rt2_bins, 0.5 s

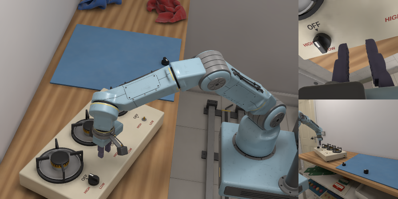R 595 304 146, 1 1 -100, -47 -88 -2, 24. Base. Camera 427 1342 1252, 3 -77 -64, -99 -12 9

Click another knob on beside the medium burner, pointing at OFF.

0 107 39 135 128 128 64 171 128 128 128
